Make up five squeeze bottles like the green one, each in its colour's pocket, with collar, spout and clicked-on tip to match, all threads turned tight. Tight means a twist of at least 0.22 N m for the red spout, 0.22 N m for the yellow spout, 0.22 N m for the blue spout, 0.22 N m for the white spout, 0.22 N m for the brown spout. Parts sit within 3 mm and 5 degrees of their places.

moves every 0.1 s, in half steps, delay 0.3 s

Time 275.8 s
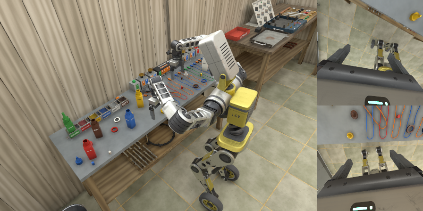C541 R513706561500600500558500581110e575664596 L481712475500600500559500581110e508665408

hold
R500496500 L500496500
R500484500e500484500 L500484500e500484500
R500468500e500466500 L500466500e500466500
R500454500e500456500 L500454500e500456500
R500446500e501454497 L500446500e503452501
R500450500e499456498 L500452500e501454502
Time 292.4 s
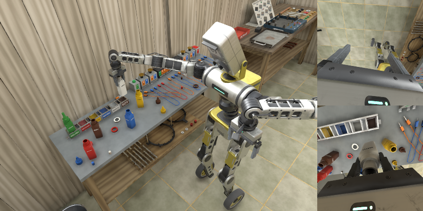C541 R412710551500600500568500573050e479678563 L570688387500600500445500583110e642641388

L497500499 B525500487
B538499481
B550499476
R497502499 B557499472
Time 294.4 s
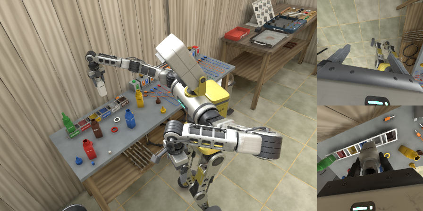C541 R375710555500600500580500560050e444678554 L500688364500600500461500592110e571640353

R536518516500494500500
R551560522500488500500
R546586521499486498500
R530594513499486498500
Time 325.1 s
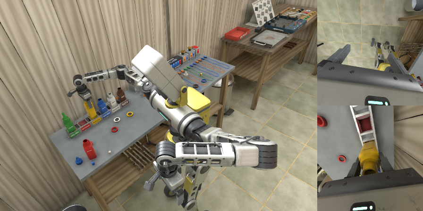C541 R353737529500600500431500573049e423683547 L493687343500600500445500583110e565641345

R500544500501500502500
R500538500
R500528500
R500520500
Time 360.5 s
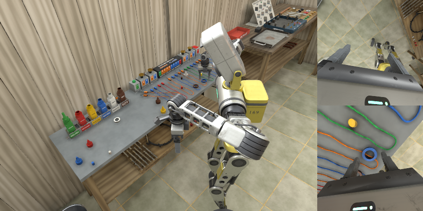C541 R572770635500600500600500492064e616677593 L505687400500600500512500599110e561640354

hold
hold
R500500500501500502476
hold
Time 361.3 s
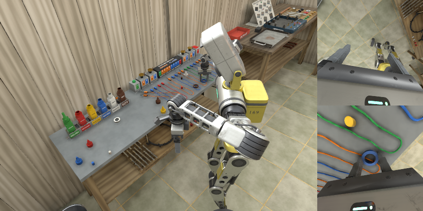C541 R572774635499600500600501492044e614678594 L505687400500600500512500599110e561640354

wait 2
R497484499
R491466496
R471448489e512494493
R448438481499496498500e502498499
R430438472499494498500
R418444467500494500500
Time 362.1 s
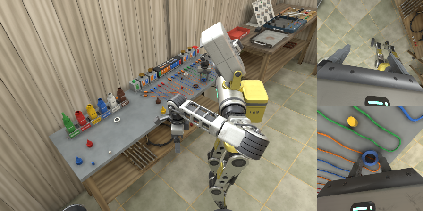C541 R570769634499600500600501492044e616676593 L505687400500600500512500599110e561640354

R413452466500492500500
R412456464500492500500
R410462465500490500500
R407464464500490500500
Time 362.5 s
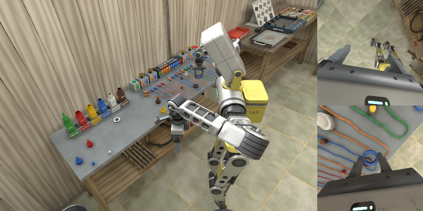C541 R557758629500600500600500496044e614676594 L505687400500600500512500599110e561640354

R407466464500490500500
R409466463500490500500
R409466463500490500500
R407464464501490502500
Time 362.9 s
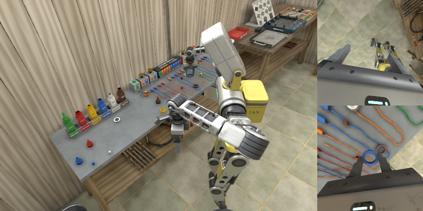C541 R535748621500600500600500504044e600679599 L505687400500600500512500599110e561640354

R407464464501490502500
R407466464500490500500
R407466464500490500500
R409466463500490500500
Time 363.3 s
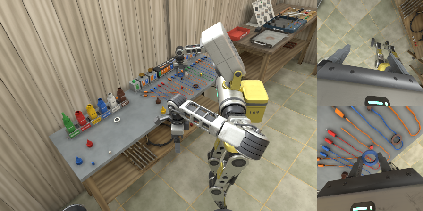C541 R518741614500600501599500510044e589682600 L505687400500600500512500599110e561640354

R409466463500492500500
R407466464500492500500e409494475
R407466464501490502500e407486469
R407466464501490502500e407486460
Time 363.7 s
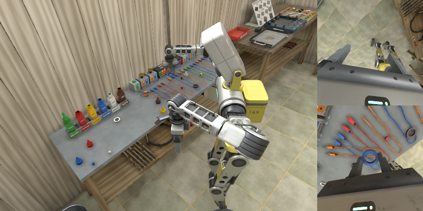C541 R498734606500600500598500517044e570684599 L505687400500600500512500599110e561640354

R410470465500492500500e406488449
R413476466500494500500e408482441
R425484471501494502500
R439492476501496502500
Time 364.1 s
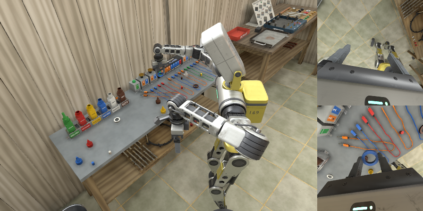C541 R478726598500600500597500524044e549682592 L505687400500600500512500599110e561641354

R462502484
R480508493
R493508499
hold
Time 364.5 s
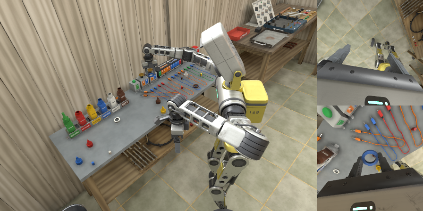C541 R462723592500600500596500528044e532679580 L505687400500600500512500599110e561640354

hold
R500500500
B501500501
B507500505
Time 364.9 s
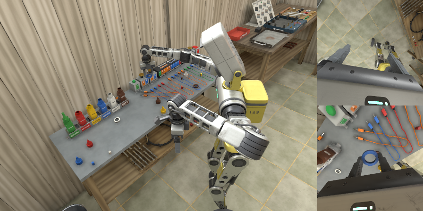C541 R459724591500600500596500528044e529679577 L505687400500600500512500599110e561640354

B519500513
B533501523
B545501532
R494504497 L496502497 B553502539
B559502543
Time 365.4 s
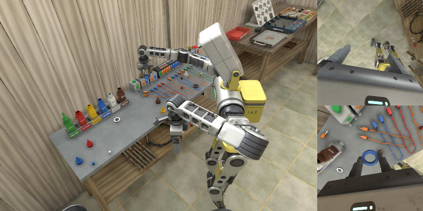C541 R448723587499600500595501532044e518679576 L501687397499600500508500600110e558640354

B563503545
B563503544
R499500498500498500500 B559502542
R502498499 B551502538
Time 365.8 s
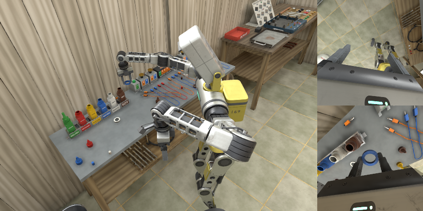C541 R409724569500600500590500543044e480679567 L486687388500600500495500600110e548641352

B542501531
B531501523
R502498504 B518500513
R505498504 L502498504
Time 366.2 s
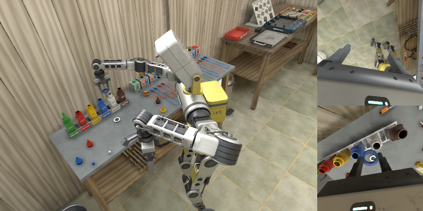C541 R378724551500600500585500553044e453679557 L473688379500600500485500599110e540641350

L504498503
R504498503
hold
hold
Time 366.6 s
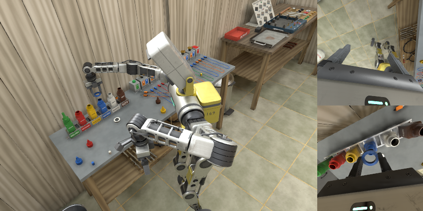C541 R370724545500600500583500556044e441679553 L470687376500600500482500598110e537640349

hold
hold
R499502498500490500500
R498508496500478500500
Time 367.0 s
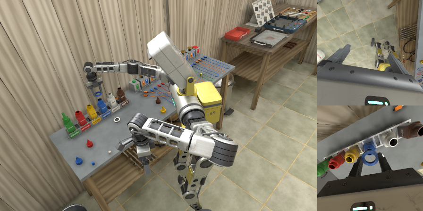C541 R370724545500600500583500556044e441679553 L470688376500600500482500598110e537640349

R500512496500464500500
R501514497500452500500
R500516500500450500500
R500516500500460500500
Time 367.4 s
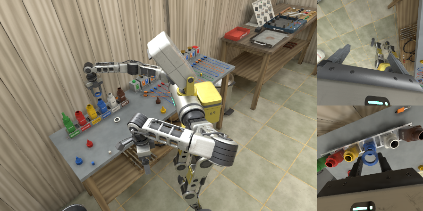C541 R369725544500600500573500568044e441680553 L470687376500600500482500598110e537640349

R500516500500476500500
R500514500
R500510500
hold
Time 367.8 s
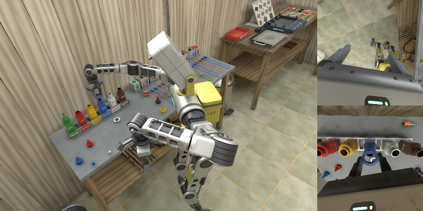C541 R369728544500600500552500585044e441681553 L470687376500600500482500598110e537640349

hold
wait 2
R500510500
R502522499
R502532499499500498500
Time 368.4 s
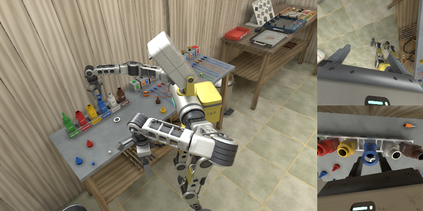C541 R369730544500600500550500586044e441683553 L470687376500600500482500598110e537640349

R500536500
R499534498
R499526498
R500518500
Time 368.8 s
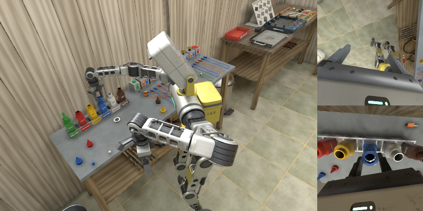C541 R370735544500600500550500586044e441684554 L470687376500600500482500598110e537640349

R500514500
hold
R500502500
hold
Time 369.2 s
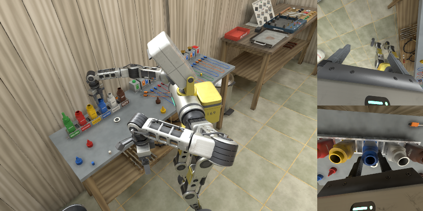C541 R370741544500600500550500586044e441688553 L470687376500600500482500598110e537640349

hold
R500500500500500500514
hold
hold
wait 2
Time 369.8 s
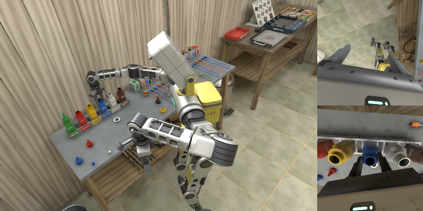C541 R370741544500600500550500586053e441688553 L470687376500600500482500598110e537640349

hold
R500484500
R502466499500498500506
R517450489500494500500
R536454478500490500500e523480542
R553496468500482500500
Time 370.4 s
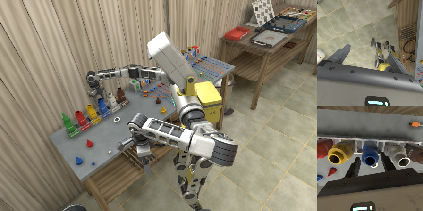C541 R370740544500600500550500586058e441687553 L470687376500600500482500598110e537640349

R563546461500472500500
R567574456499466498500
R566576459499466498500
R561578462499466498500
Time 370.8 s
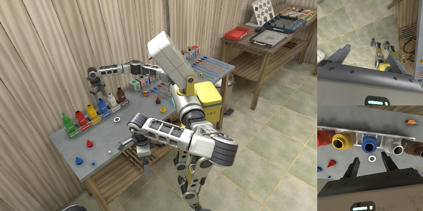C541 R376733540500600500543500590064e445685561 L470687376500600500482500598110e537640349

R552580467499470498500
R538574477499478498500
R523564487500484500500
R510546492
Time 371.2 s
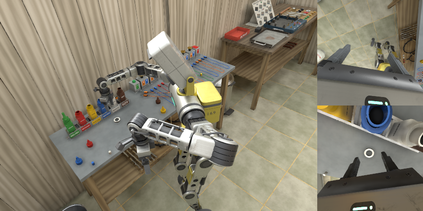C541 R390749531500600500519500598064e452692568 L470687376500600500482500598110e537640349

R504528495
R502512499
hold
R498500501
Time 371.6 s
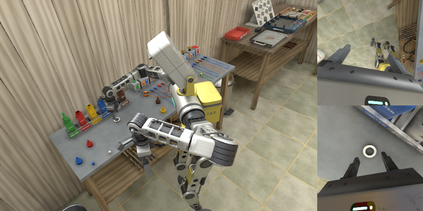C541 R396763527500600500507500600064e454697569 L470687376500600500482500598110e537640349

hold
hold
hold
R500510500
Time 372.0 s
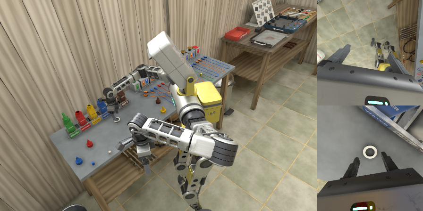C541 R396764527501600500507500600064e454697569 L470687376500600500482500598110e537640349

R498524501e498502496
R498538501e497506495
R498540501
R500534500
R500520500
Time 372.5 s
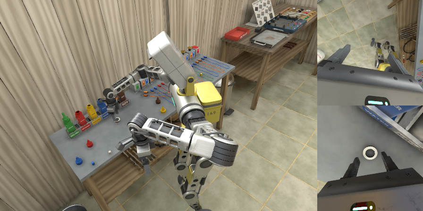C541 R396767527501600500507500600064e453698568 L470687376500600500482500598110e537640349

R502510499
R500502500
hold
R500498500500500500476
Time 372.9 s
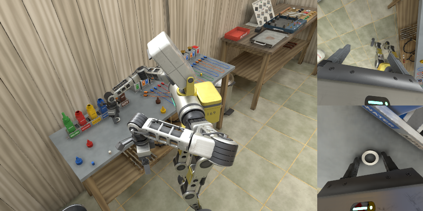C541 R396774527501600500507500600064e453700567 L470687376500600500482500598110e537641349

hold
R500500500
hold
hold
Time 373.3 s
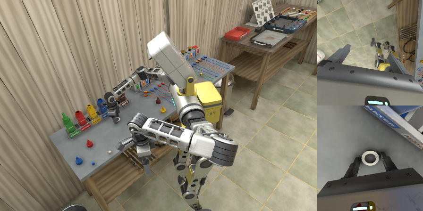C541 R396774527501600500507500600047e453700567 L470687376500600500482500598110e537641349

R500500500500500500490
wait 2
R500486500
R498466501
R497438504
R498416505
R496404514
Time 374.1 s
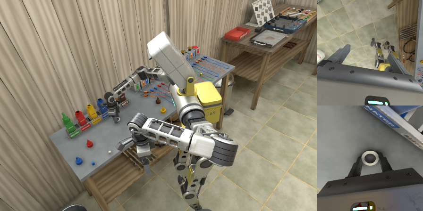C541 R396773527501600500507500600047e453700567 L470687376500600500482500598110e537641349

R493402520
R491404530
R486410542e507462512
R481422556
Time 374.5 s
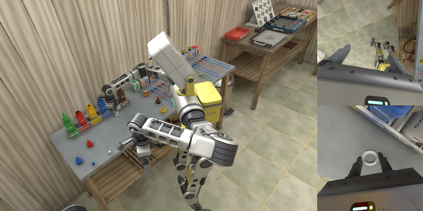C541 R395754530500600500507500600047e454692571 L470687376500600500482500598110e537641349

R476434568
R473450579
R472464582
R476480573
